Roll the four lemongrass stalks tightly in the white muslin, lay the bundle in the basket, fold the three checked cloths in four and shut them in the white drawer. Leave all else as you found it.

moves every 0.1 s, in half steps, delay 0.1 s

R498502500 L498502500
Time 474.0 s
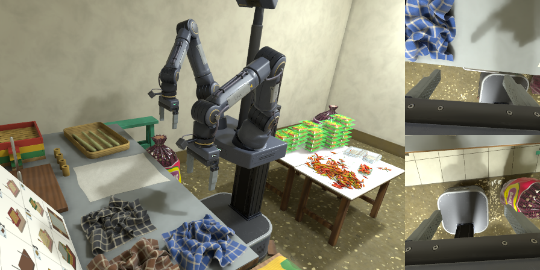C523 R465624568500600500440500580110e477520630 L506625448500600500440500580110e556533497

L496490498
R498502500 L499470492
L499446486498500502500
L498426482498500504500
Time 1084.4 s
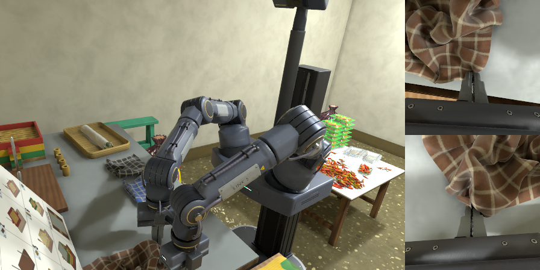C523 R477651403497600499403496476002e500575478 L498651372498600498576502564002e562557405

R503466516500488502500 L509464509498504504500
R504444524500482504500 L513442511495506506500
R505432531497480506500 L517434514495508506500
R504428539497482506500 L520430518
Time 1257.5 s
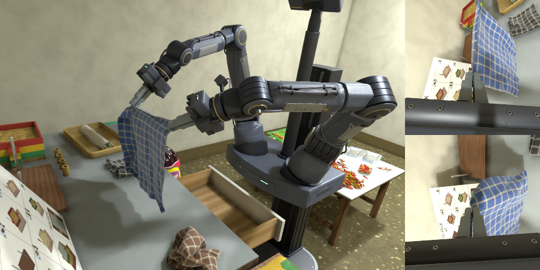C523 R446571465442568456553573543002e530519551 L481568420416549526555573541002e607540422

R447506461498500502500 L447506461
R447506461 L447506461500500502500
R447506461 L447506461
R447506463 L447506461
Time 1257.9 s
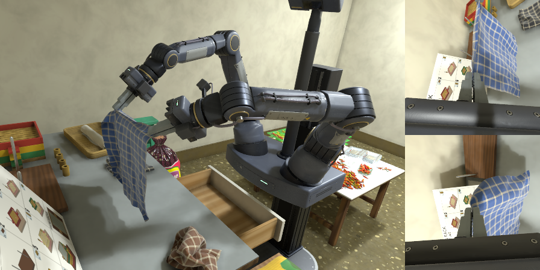C523 R435572457441568456553573542002e522524540 L470570411416548525554573541002e595547419

R449506463 L449506463
R455504468 L455504468498500502500
R466504475498500502500 L466502475
R479502486 L479500484
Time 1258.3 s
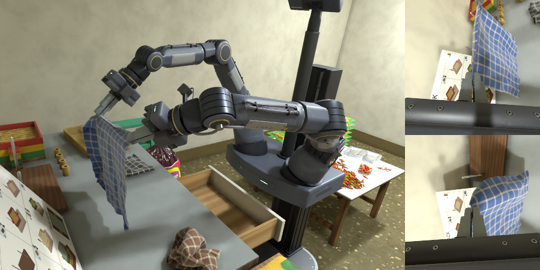C523 R424574449442568456553573542002e514533531 L459572403416548525554574540002e580556419

R492498495 L492498495
hold
L502498502
hold
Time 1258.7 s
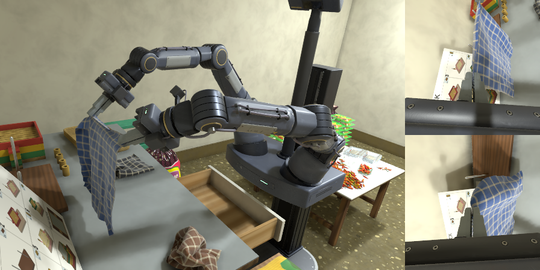C523 R421574446441567455553574542002e512535528 L456572401416548525554574540002e575559421

hold
hold
hold
hold
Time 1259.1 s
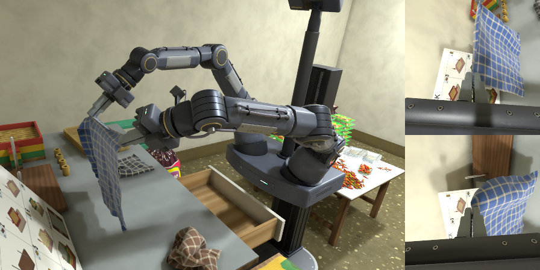C523 R421574446441567455553574542002e512535528 L456572401416548525554574540002e575559421

hold
hold
hold
hold
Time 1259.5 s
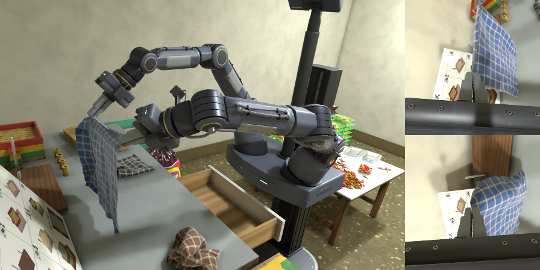C523 R421574446441567455553574542002e512535528 L456572401416548525554574540002e575559421

hold
hold
hold
hold
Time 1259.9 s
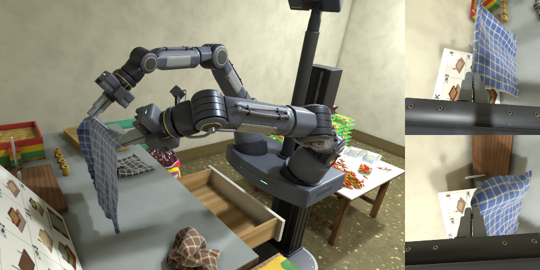C523 R421574446441567455553574542002e512535528 L456572401416548525554574540002e575559421

hold
hold
hold
hold
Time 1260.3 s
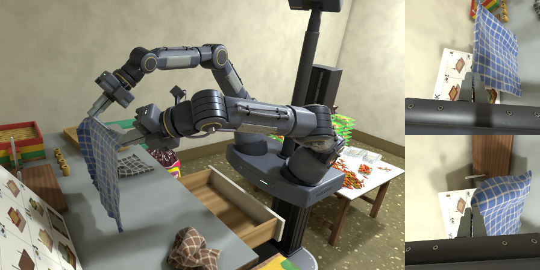C523 R421574446441567455553574542002e512535528 L456572401416548525554574540002e575559421

hold
hold
hold
hold
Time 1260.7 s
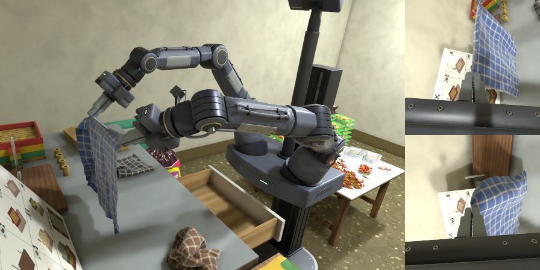C523 R421574446441567455553574542002e512535528 L456572401416548525554574540002e575559421

hold
hold
hold
hold
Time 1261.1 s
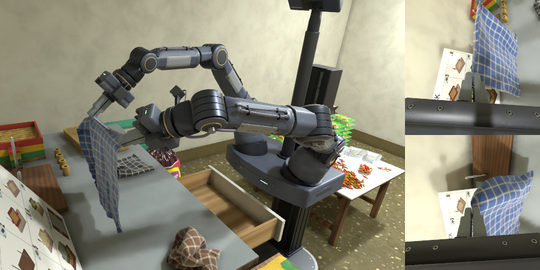C523 R421574446441567455553574542002e512535528 L456572401416548525554574540002e575559421

R500512502 L502512502
R502528502 L502528502
R506546505 L506546505
R511554507 L511554507
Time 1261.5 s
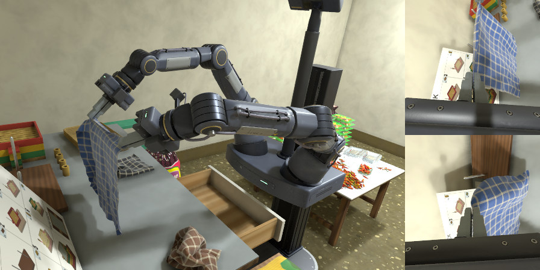C523 R421577446441567455553574542002e511535528 L456575401416548525554574540002e576560420

R521554516502500498500 L523554516502500498500
R528550523504500496500 L530550523502500496500
R534548527504500496500 L536550527502500496500
R535548529502500496500 L536548527502500496500
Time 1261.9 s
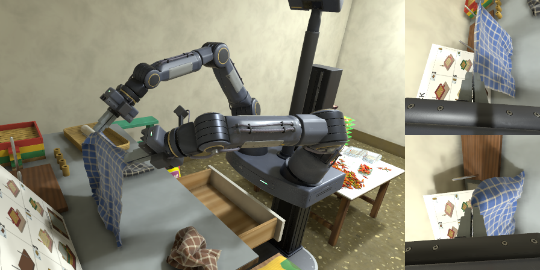C523 R424589449442568456554573543002e513533529 L460586403416548525555573541002e583560415

R535548529503500494500 L536546527505500494500
R535548529505500494500 L536546527505500494500
R538550528505500494500 L538548528503500494500
R538548528504500496500 L536548527502500496500
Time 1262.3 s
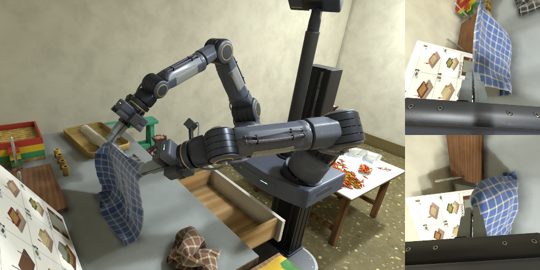C523 R431599455444571458556570545002e517530532 L467597409418550527557570543002e591559413

R537548530504500496500 L537548530502500496500
R537546530505500494500 L537548530505500494500
R535546529503500494500 L538546528505500494500
R537548530503500494500 L537546530503500494500
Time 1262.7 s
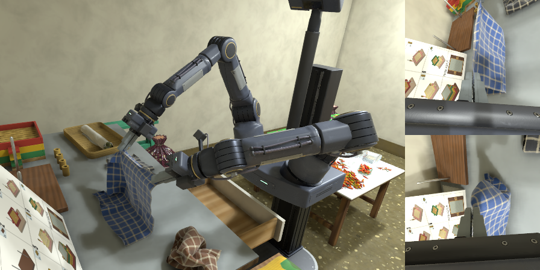C523 R439609460447574460558567547002e520528533 L474607415419552528559567545002e597558411

R539546530505500494500 L539544530503500494500
R539544532505500494500 L539544530505500494500
R539544532505500494500 L539544530505500494500
R539544532505500494500 L539546532505502494500
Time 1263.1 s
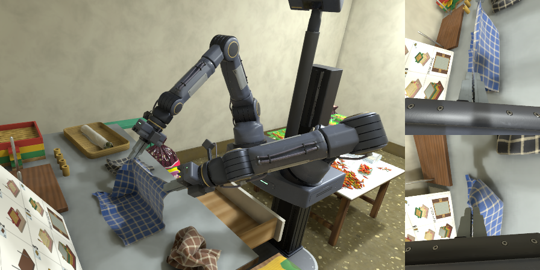C523 R447619466450577462561563548002e522527533 L482617420421555529561563547002e602559409

R539544530505500494500 L539544530503502494500
R539544530505500494500 L539544530503500494500
R539544532505500494500 L539544530505500494500
R539544532505500494500 L541544532505500494500
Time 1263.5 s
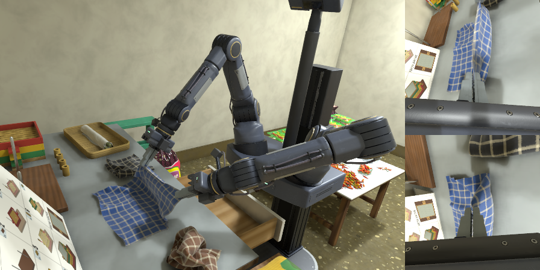C523 R455629472453581464563559550002e524527531 L490626426424557531564560548002e606560408

R541542532505500492500 L541540532505500492500
R541542534505500492500 L541540532505500492500
R543540534507500493500 L541540532505500492500
R543540534507500493500 L543540532505500490500
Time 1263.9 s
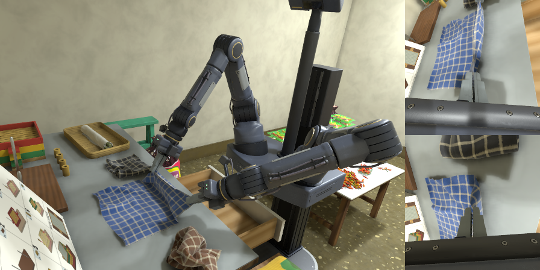C523 R463638478457584467566555552002e525527530 L499635433426559533567555551002e610562407

R541536532505500492500 L541536532507500491500
R537536532505500492500 L539534530507500493500
R530528525505500494500 L530528523505500494500
R521518516504500496500 L519518516
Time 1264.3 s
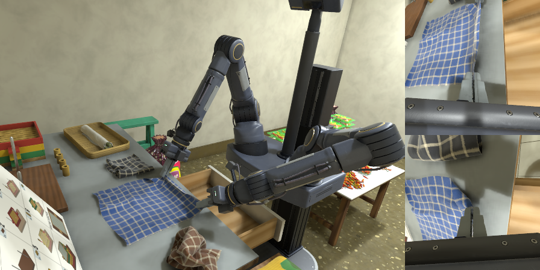C523 R472646485461587470568549554002e526528528 L507644439430562535569549553002e612564406

R509508509 L509508509
hold
hold
hold
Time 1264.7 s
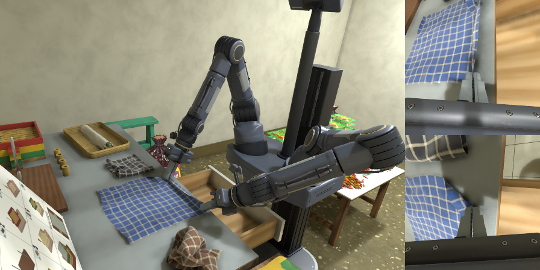C523 R474649487463588472569547555002e526528526 L509646441431562536570547553002e613565405

hold
hold
R500498502 L500496502
hold
R500498502
hold
hold
R500498502500500500514
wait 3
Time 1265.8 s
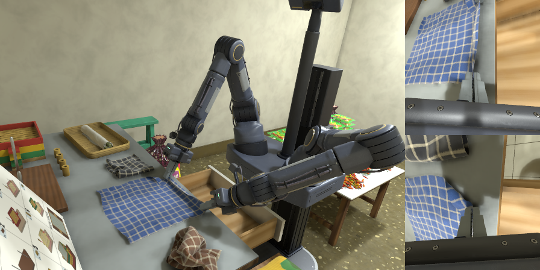C523 R474649487463588472569547555002e526528527 L509646441431562536570547553002e613565405

hold
hold
hold
hold
R501494510500500498500
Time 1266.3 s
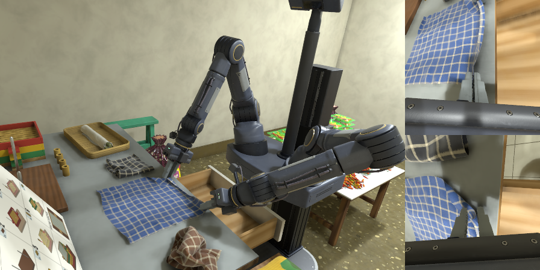C523 R474649487463588472569547555016e526528527 L509646441431562536570547553002e613565405

R500488518502500496500
R502482526505500492500
R501478530507500491500e481484552
R497476534509500489500
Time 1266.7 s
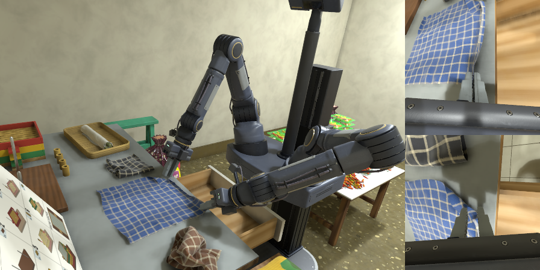C523 R474647490465590473570544556016e525526531 L509646441431562536570547553002e613565405

R493474531509500487500
R492472523509500487500
R490468517509500487500
R493468507511500485500
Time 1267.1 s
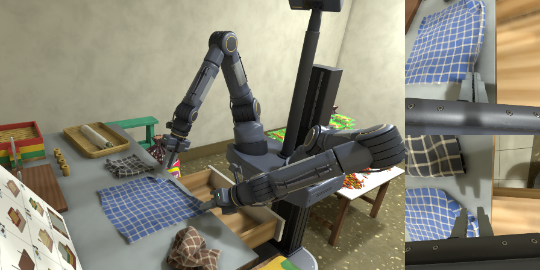C523 R473641496473594480574534558016e520524543 L509646441431562536570547553002e613565405

R492468501511500485500
R492470495511500485500
R493470493509500485500
R495476493507500489500
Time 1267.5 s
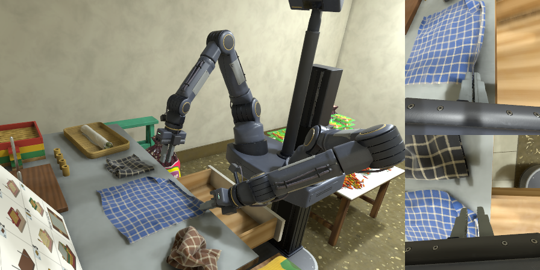C523 R471635496483598487577521561016e518524547 L509646441431562536570547553002e613565405

R496484496505500494500
hold
hold
R500498502500500500500
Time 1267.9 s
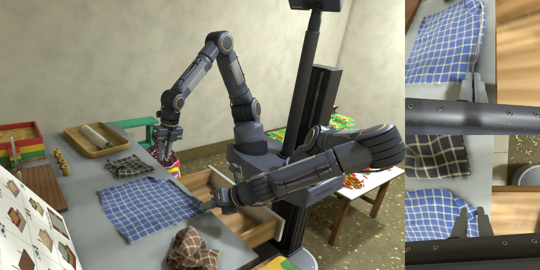C523 R470632495489599491578514561016e517525547 L509646441431562536570547553002e613564405

hold
hold
R502502498500492500516
R503506492502484500500
